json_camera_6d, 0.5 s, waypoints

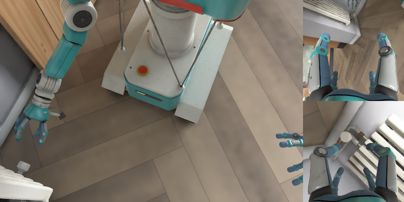R -439 129 1079, -38 92 9, -25 -1 -97, 80, tips 0 -46 123, 47 0 123, 0 47 123, -46 0 123. L 377 157 837, -90 30 32, -1 -74 67, 126, tips 0 73 123, 73 0 123, 0 -73 123, -73 0 123. Camera 1295, -1 -33 -94
{"right": {"position": [-0.439, 0.129, 1.079], "rotation": [0.891, 0.388, -0.237, -0.255, -0.007, -0.967], "gripper": 0.080, "thumb": [0.000, -0.046, 0.123], "index": [0.047, 0.000, 0.123], "middle": [0.000, 0.047, 0.123], "ring": [-0.046, 0.000, 0.123]}, "left": {"position": [0.377, 0.157, 0.837], "rotation": [-0.441, -0.596, -0.672, -0.013, -0.744, 0.668], "gripper": 0.126, "thumb": [0.000, 0.073, 0.123], "index": [0.073, 0.000, 0.123], "middle": [0.000, -0.073, 0.123], "ring": [-0.073, 0.000, 0.123]}}

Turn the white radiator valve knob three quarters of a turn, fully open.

{"right": {"position": [-0.439, 0.144, 1.123], "rotation": [0.891, 0.387, -0.237, -0.254, -0.009, -0.967], "gripper": 0.080, "thumb": [0.000, -0.047, 0.123], "index": [0.047, 0.000, 0.123], "middle": [0.000, 0.047, 0.123], "ring": [-0.046, 0.000, 0.123]}, "left": {"position": [0.377, 0.173, 0.882], "rotation": [-0.440, -0.596, -0.671, -0.013, -0.743, 0.669], "gripper": 0.126, "thumb": [0.000, 0.073, 0.123], "index": [0.073, 0.000, 0.123], "middle": [0.000, -0.073, 0.123], "ring": [-0.073, 0.000, 0.123]}}
